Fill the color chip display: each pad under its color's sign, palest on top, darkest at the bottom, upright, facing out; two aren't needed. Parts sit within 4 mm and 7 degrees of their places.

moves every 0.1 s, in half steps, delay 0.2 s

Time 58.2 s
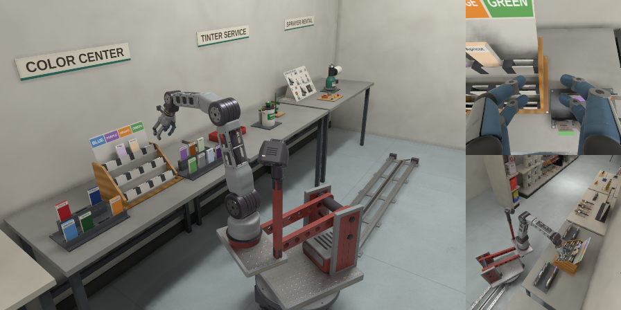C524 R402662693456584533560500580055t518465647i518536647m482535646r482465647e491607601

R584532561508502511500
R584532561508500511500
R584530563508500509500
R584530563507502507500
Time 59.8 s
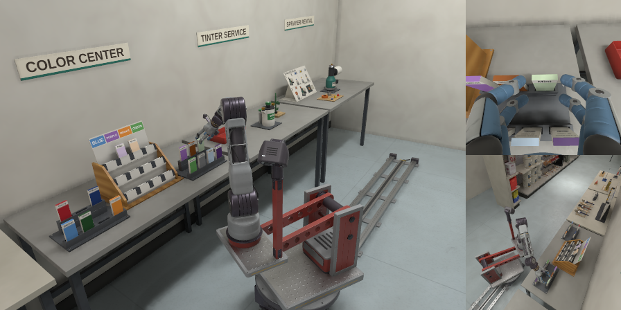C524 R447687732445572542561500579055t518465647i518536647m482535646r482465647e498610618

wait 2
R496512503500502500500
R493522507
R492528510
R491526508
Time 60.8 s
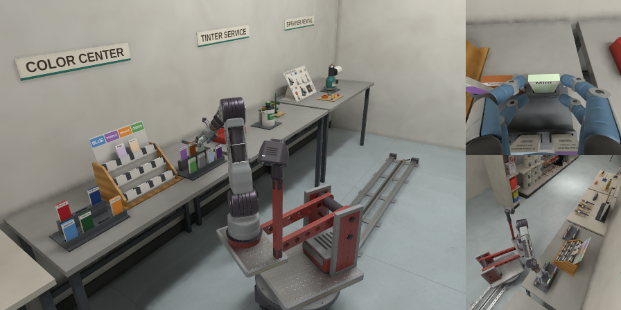C524 R445693734445572543562500579055t518465647i518536647m482535646r482465647e497612622

hold
hold
Rt500504500i500496500m500497500r500504500
Rt500507500i500493500m500493500r500507500
Rt500510500i500490500m500490500r500510500
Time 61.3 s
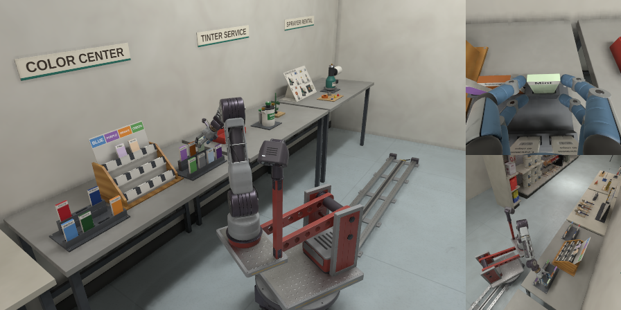C524 R445694735445572543562500579055t518465647i518535647m482535646r482465647e497612622

Ri500497500m500489500r500511500
Rt500499499i500500499m500489500r500511500
Rt500513496i500480494m500486495r500515495
R500500500498500498500t500525491i500462485m500472487r500528486
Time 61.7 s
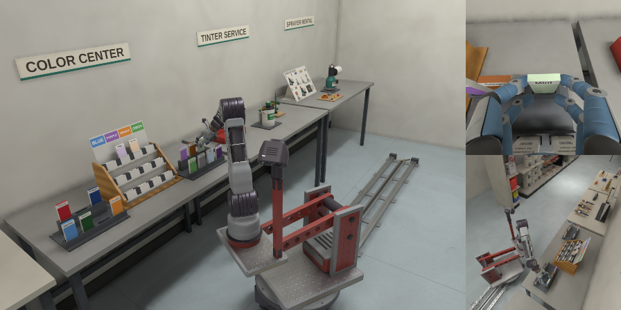C524 R445694735445572543562500579047t518470647i518533648m482524647r482476647e497612622

R500496500t500535485i500452476m500465478r500535478
R500480500i500453477m500475485r500525485
R498460500t500537484i500451476m500478488r500521488
R489440504t500536484
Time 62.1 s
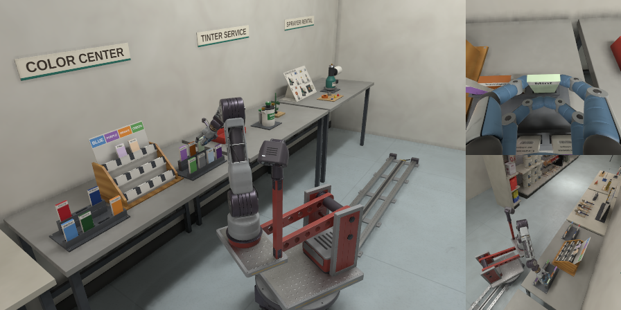C524 R445692734446573542562500579043t518472646i518531646m482505639r482495639e497612622

R475426506
R455422500500500498500
R437424487497500496500
R426434468495500495500
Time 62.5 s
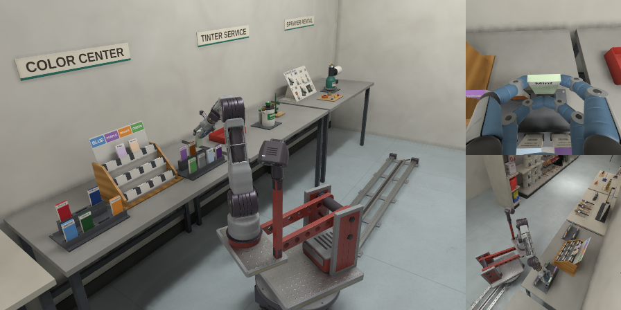C524 R440678735446573542562500579043t518472646i518531646m482505640r482495640e496611619

R421446455495500493500
R420458447495500493500
R419464441495500493500
R418468439492500491500
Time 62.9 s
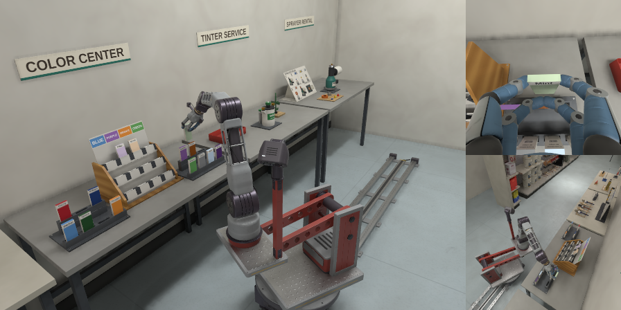C524 R423666726450577539562500579043t518472646i518531646m482505640r482495640e492610615

R418470437492500491500
R418472437492500491500
R420470437492498491500
R420470439492498491500
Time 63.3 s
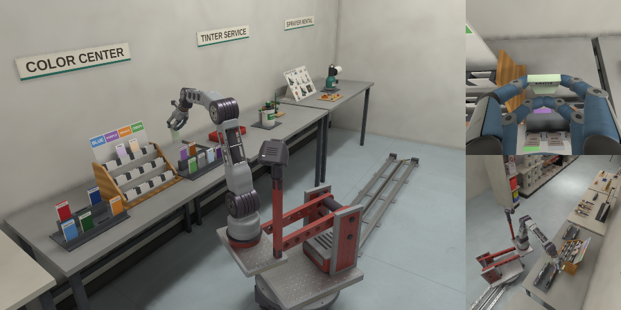C524 R406659712455582535562500579043t518472646i518531646m482505640r482495640e487610612

R418470439493500493500
R416474437495500493500
R419478441495500495500
R423488452497498496500
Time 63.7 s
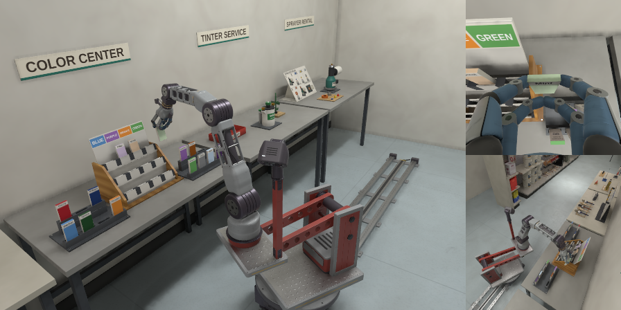C524 R391654701460586532562500579043t518472646i518531646m482505640r482495640e481611612

R431502465498498498500
R448514483
R469518499
R485514505
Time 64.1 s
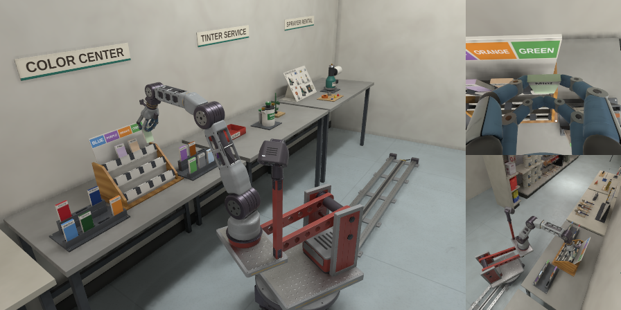C524 R375653691462588529561500579043t518472646i518531646m482505640r482495640e472614613

hold
R498500500
hold
hold
hold
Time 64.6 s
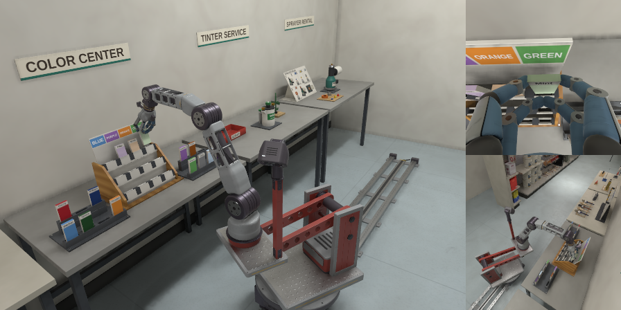C524 R372655691462588529561500579043t518472646i518531646m482505640r482495640e469616615

hold
R502506498
R504514497498500498500
R505520495
R505524495
R507528495
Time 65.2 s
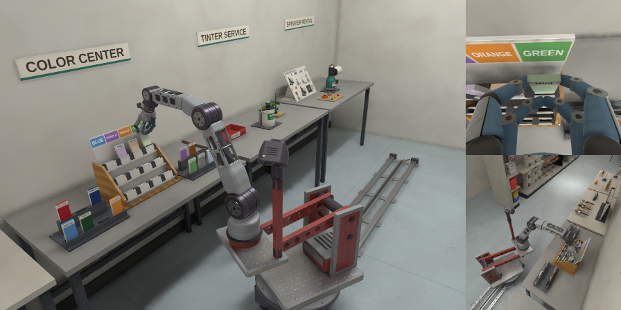C524 R372657691462588528561501579043t518472646i518531646m482505640r482495640e469615615

R507532495
R505530495
R505524495
R504516497
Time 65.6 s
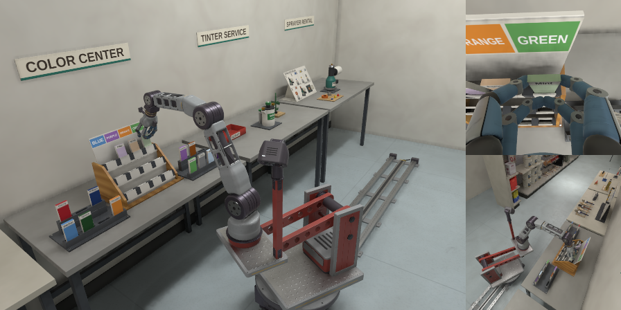C524 R374663690462588528561501579043t518472646i518531646m482505640r482495640e471614613

R502510500
hold
hold
Rt500519494i500472492m500488494r500512494
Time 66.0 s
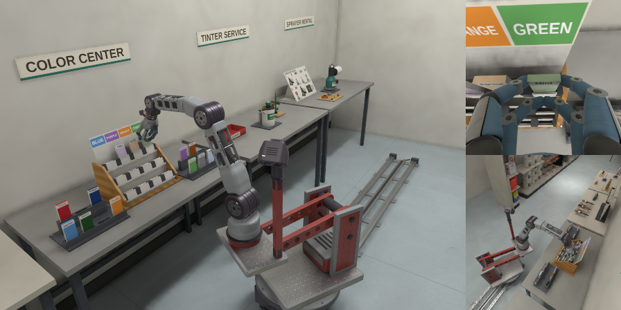C524 R374666689462588528561501579043t519472646i518531646m482505640r482495640e472614612

R500504500500500500500t499500500i500499500m500499500r500501500
Rt500499500i500500501m500501500r500499500
R502504500500500500500i500501500
Rt501500500
R500498500m500500499r500500499
R504482497t500496500i500504500m500505501r500495501
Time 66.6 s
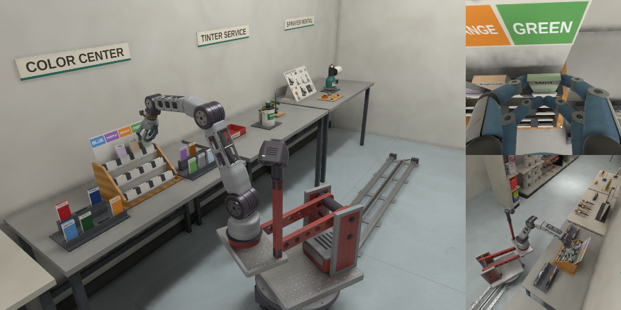C524 R374666689462588529561501579048t519470646i518534647m482507641r482493640e472614612

R513464492t499491500i500508500m500517504r500483504
R534454488500500502500m500522505r500477506
R559458488t500497500i500503500m500520504r500480505
R583476496503500504500t500501500i500499500m500513502r500487502
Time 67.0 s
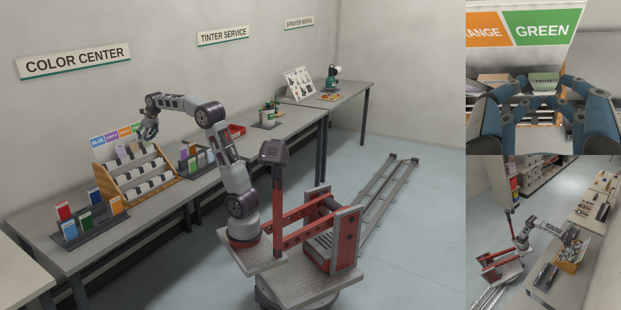C524 R376662688462588529561501579059t518464647i518539647m482517643r482483643e475612610

R596502506505500503500t500503500i500497500m500507501
R602524515505502505500t500503500i500497500m500504501r500496500
R599538522505502507500i500497500
R595544524505500507500i500497500
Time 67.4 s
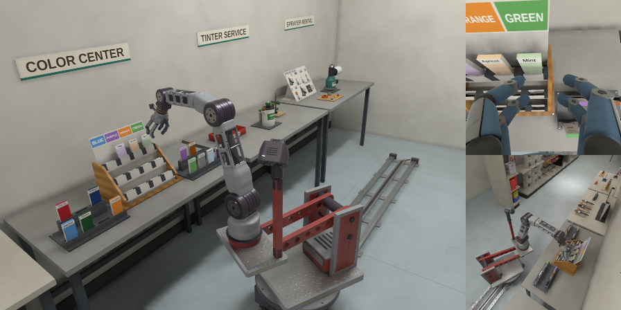C524 R394658688459586531561500579059t518464647i518539647m482533646r482467646e489608602

R594546524507500507500
R594548526508500509500
R594548526508500509500
R594546526508500509500
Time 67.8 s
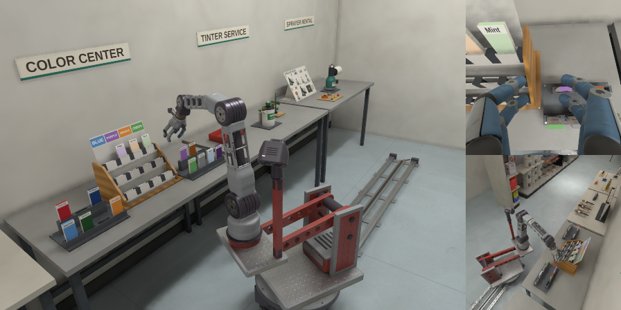C524 R415668694454582535561500579055t518465647i518536647m482535647r482465646e499606594

R594546524508502509500
R594546524508502509500
R594548524507500507500
R592548527507500505500
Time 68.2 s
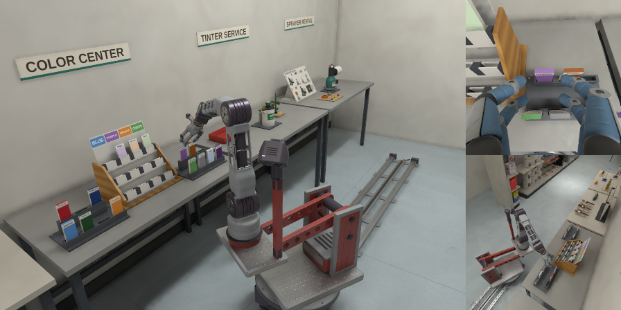C524 R435678700448576540562501579055t518465647i518536647m482535647r482465646e503606590

R590546527505500503500
R581544525503500504500
R567542521502500502500
R543536515
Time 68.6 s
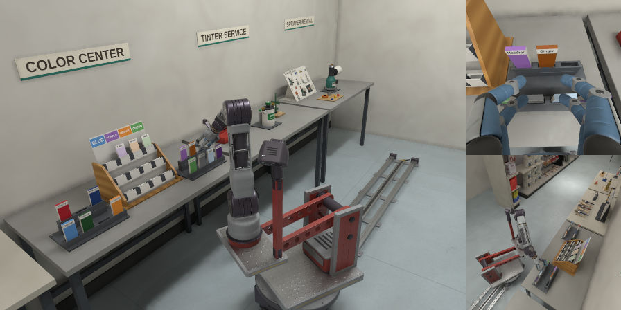C524 R455687705445572543562500579055t518465647i518536647m482535647r482465646e503606593

R524528512
R511516506
R505508503
hold
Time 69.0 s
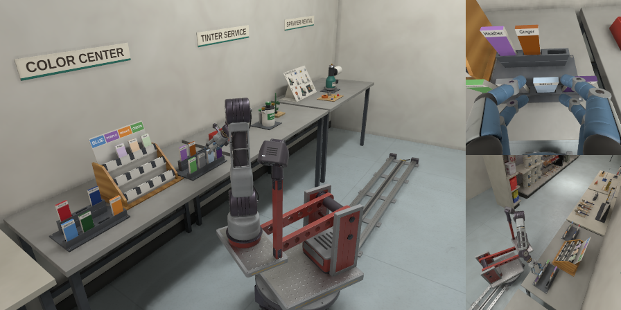C524 R463695709445571543562500579055t518465647i518536647m482535647r482465646e503606598

hold
R500500500
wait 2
R496510503
R490522504
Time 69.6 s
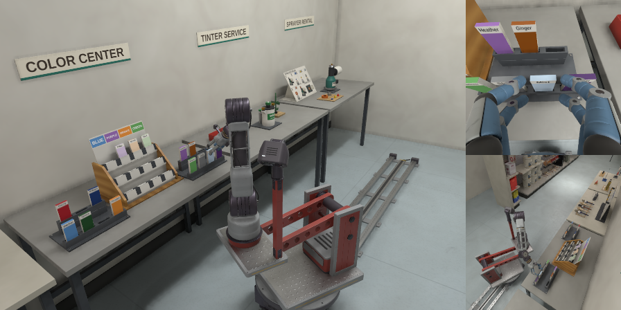C524 R464695709445571543562500579055t518465647i518536647m482535647r482465646e503606598

R489528506
R491526506
R495522505
R496514503
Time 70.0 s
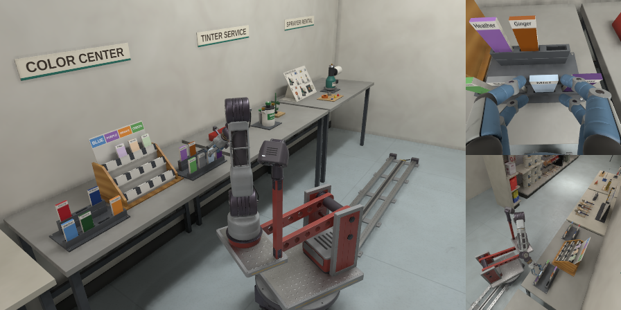C524 R462700710445571543562500579055t518465647i518536647m482535647r482465646e503607602

R498506502
hold
R500500500
hold
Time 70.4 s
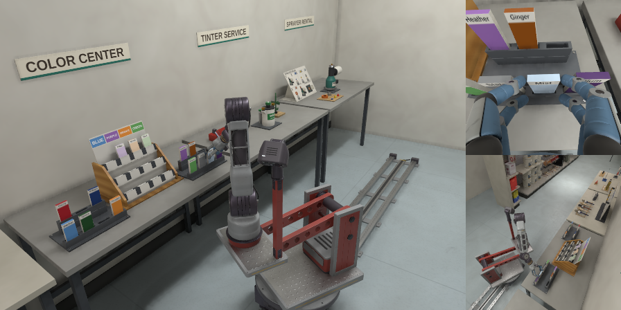C524 R461702710445571543562500579055t518465647i518536647m482535647r482465646e503607604

hold
Rt500502500i500498500m500498500r500501500
R500500500500500498500t500505500i500494500m500495500r500505500
Rt500508500i500491500m500491500r500508500
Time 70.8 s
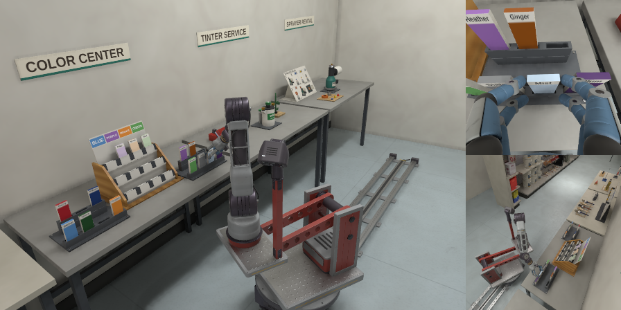C524 R461702710445571543562500579055t518465647i518536647m482535647r482465646e503607604

Rt500510500i500489500m500489500r500511500
Rt500499500i500500499m500488500r500511501
Rt500506498i500490497m500493498r500506499
R500500500498500498500t500520493i500471490m500478490r500521491
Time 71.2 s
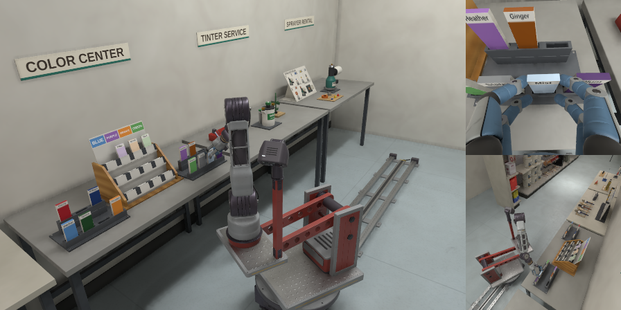C524 R461702710446572543562499579047t518469647i518532648m482523647r482476647e503607603

R500496500t500532487i500457481m500466481r500534481
R500480500t500535485i500453477m500467480r500533480
R496460501t500536485i500451476m500478488r500522488
R480444503
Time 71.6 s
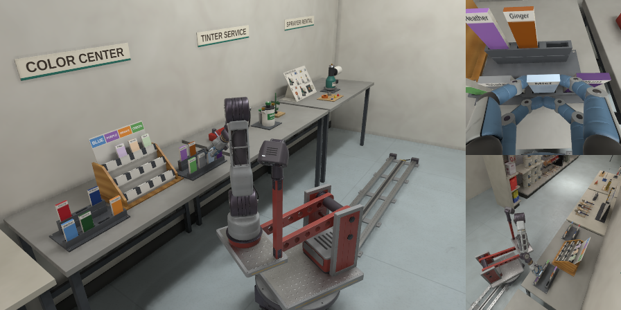C524 R461701710446573542562500579043t518471646i518530646m482504638r482494639e503607603

R460440505i500451475
R438442494m500479487r500522487
R419446477500500498500
R412454460
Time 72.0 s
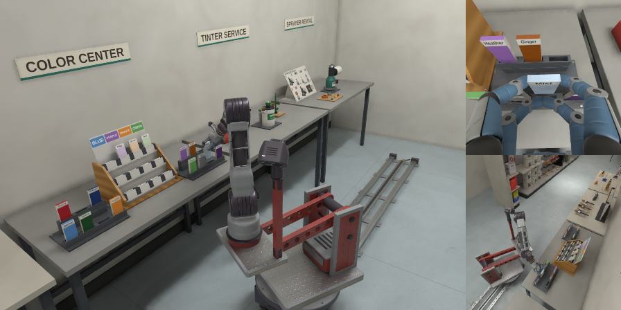C524 R455690711446573542562500579043t518472646i518531646m482504640r482494640e502606599

R412462450498500498500
R416468446495500497500
R415468444497500496500
R415468442497500496500
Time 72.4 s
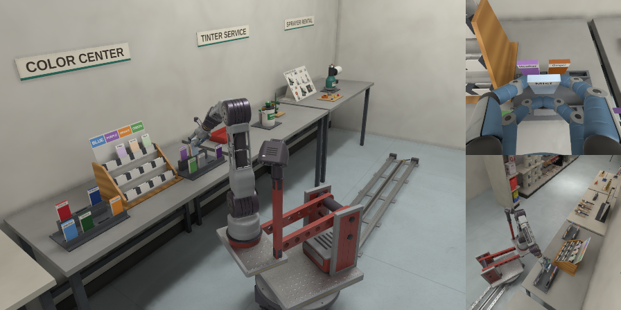C524 R434680700448575541562499579043t518472646i518531646m482504640r482494640e502606591

R415470442495500497500
R417470441495500497500
R417470441495500495500
R415468442495500495500
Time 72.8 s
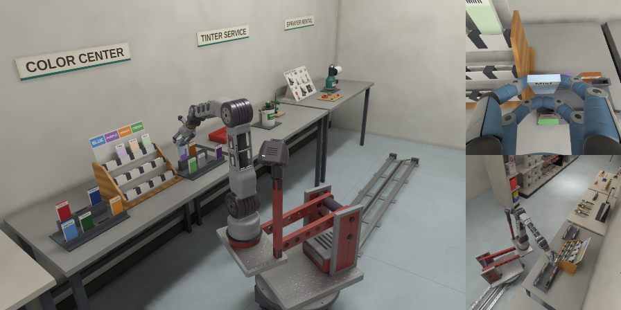C524 R416673688451577540562499579043t518472646i518531646m482504640r482494640e503605589

R415468442495498495500
R417468441495498495500
R415470442493500495500
R415470442493500495500
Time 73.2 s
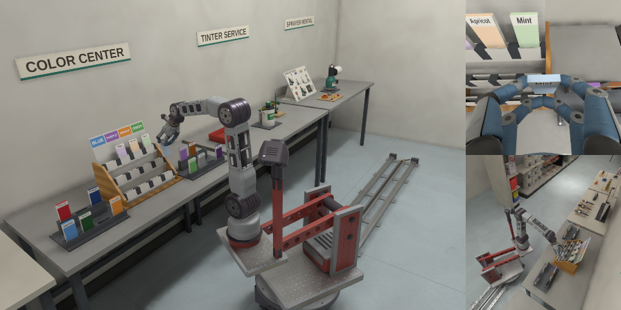C524 R398667675454581537561499579043t518472646i518531646m482504640r482494640e499606591

R415470444495500495500
R415470444495500497500
R415470442495500497500
R415470442495498497500
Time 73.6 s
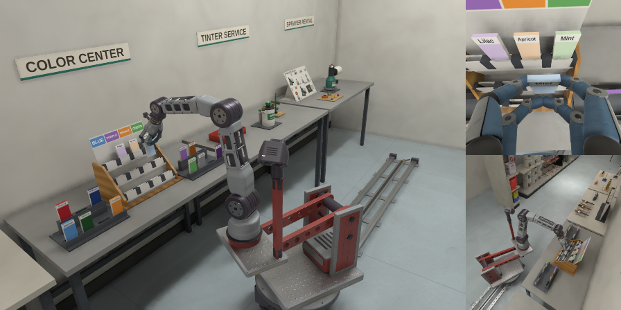C524 R380660662458584534562500579043t518472646i518531646m482504640r482494640e489607595

R415470442497498496500
R415470442497500496500
R413470444497500496500
R410476449
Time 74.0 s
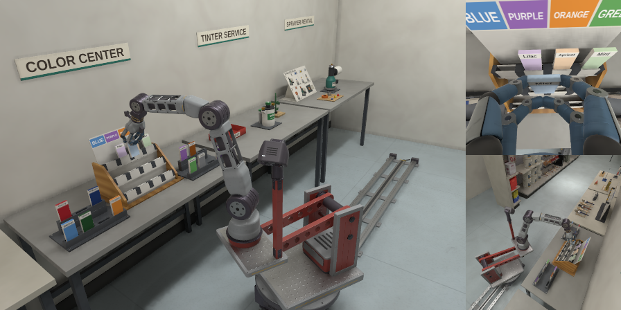C524 R364655651460586532561499579043t518472646i518531646m482504640r482494640e479609597

R407486457498500498500
R413504478
R425518499
R447522509
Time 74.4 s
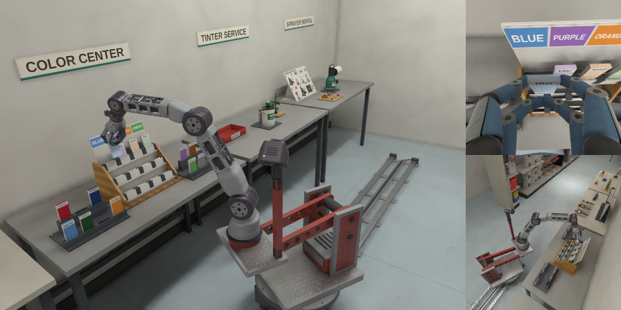C524 R343651641462588530562499579043t518472646i518531646m482504640r482494640e456618599

R468520512498498500500
R485510509
R493506505
hold
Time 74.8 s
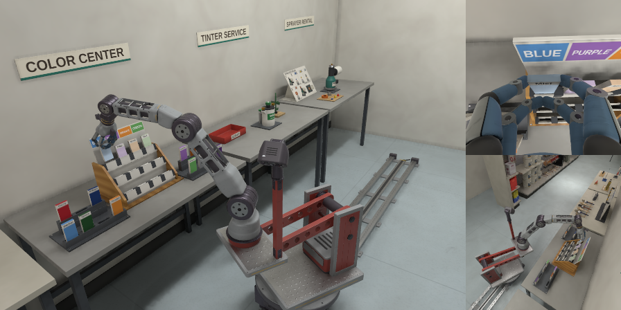C524 R335655643462588529561500579043t518472646i518531646m482504640r482494640e447623601

hold
hold
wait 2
R502504498
R505508495500502498500
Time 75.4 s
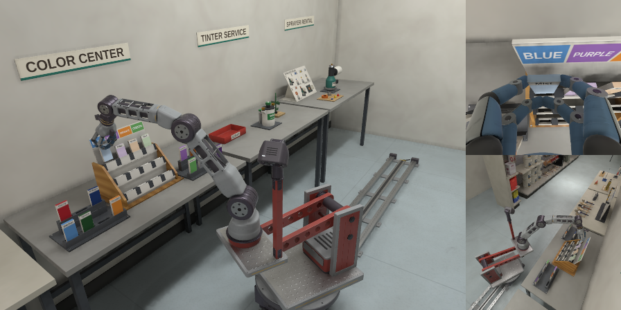C524 R334655643462588529561500579043t518472646i518531646m482504640r482494640e447623601

R505516495
R505524495500500498500
R507530495
R507532495
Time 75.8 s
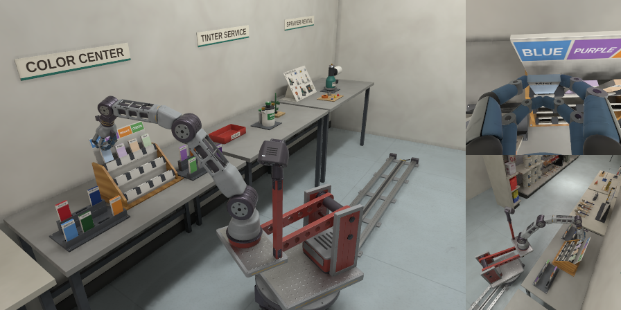C524 R335657642463588529562500579043t518472646i518531646m482504640r482494640e448623601

R505528495
R506524497
R504518497
R502510498
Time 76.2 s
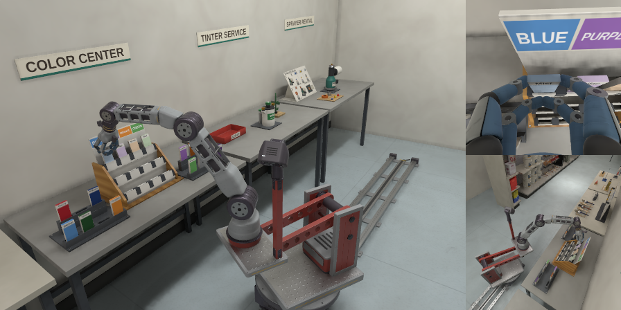C524 R336663641463588529561500579043t518472646i518531646m482504640r482494640e450621600

hold
R502502500
hold
hold
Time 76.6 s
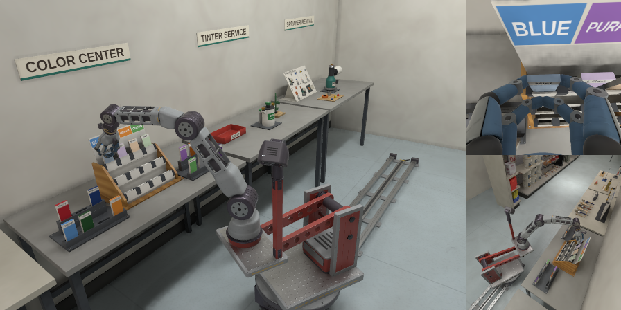C524 R337666641463588529562500579043t518472646i518531646m482504640r482494640e451620600

Rt500527490i500461484m500484490r500517490
Rt500510498i500486497m500494497r500506497
R500502500500500500500t500499500i500500501m500500501r500500501
Rm500501500r500499500
R500502500500500502500i500500499
R500498500t500500499i500500499m500500499r500500499
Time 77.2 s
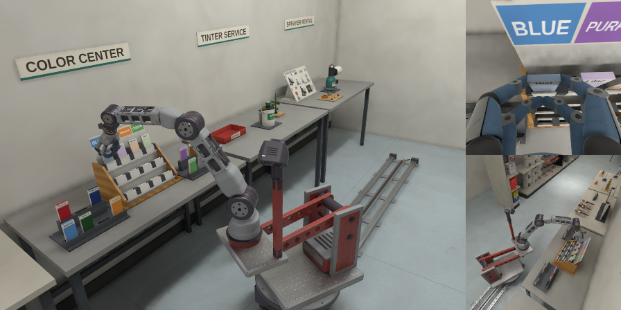C524 R337666641463588529562500579047t519470646i518533647m482505641r482492641e452620600

R504482497t500498500i500502500m500502500r500498500
R511462492t500493500i500506500m500511503r500489503
R523444480t500491501i500507500m500520505r500481505
R533436468t500495501i500504500m500523505r500479505
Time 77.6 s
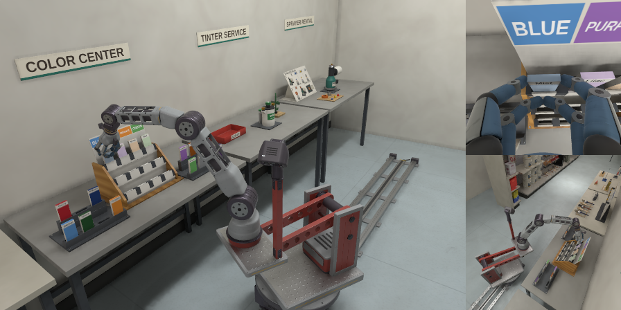C524 R337664640462588529562500579050t519468646i518534647m482507640r482490641e453619599

R539438445t500499500i500501500m500518503r500484503
R536450425t500502500i500498500m500511502
R521478407502500500500t500503500i500497500r500495500
R505506400502500502500t500503500i500497500m500503500
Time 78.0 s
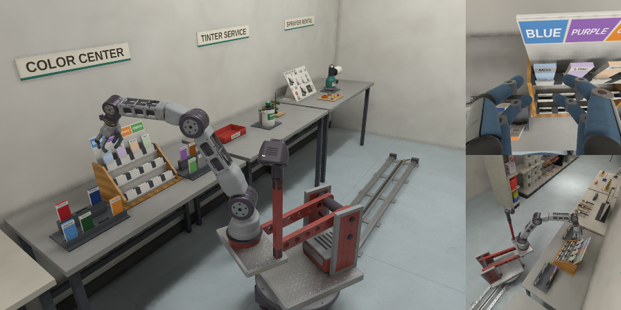C524 R344651631462588529561500579061t519462647i518539647m482531646r482469646e460615594

R493530398i500497500
R485540403500500502500m500501500
R482548406502500502500
R482548406503500504500
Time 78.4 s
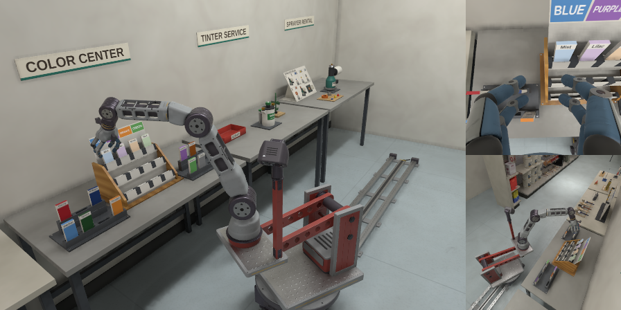C524 R345653610461587531562500579055t519465647i518536647m482535646r482465646e463614587

R482550406
R482550406501498504500
R482550406503498504500
R482548406
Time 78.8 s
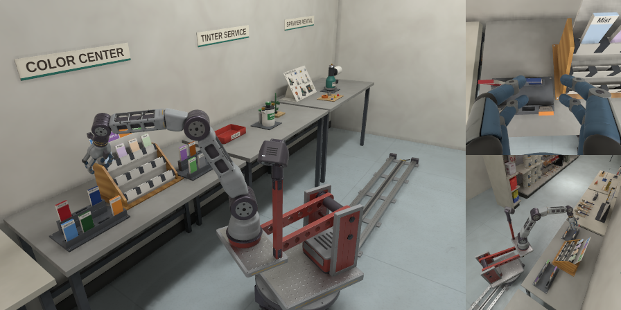C524 R342662592460586532562500579054t519465647i518535647m482535647r482465646e461615582

R480548406500500502500
R480548406501500504500
R482548406
R482548406502500502500
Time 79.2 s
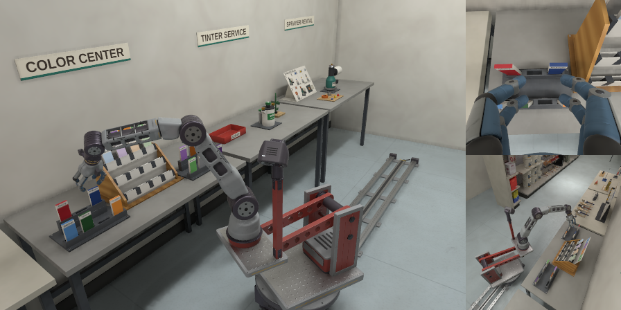C524 R338673572458584533561500579054t519465647i518535647m482535647r482465646e456618574

R482550408
R482550408500500502500
R482548418
R484544432
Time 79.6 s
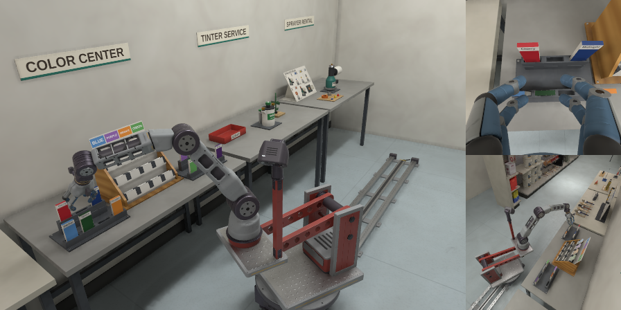C524 R334683551457583535561499579054t519465647i518535647m482535647r482465646e449624565

R486536456
R490528475
R494516489
R497508496
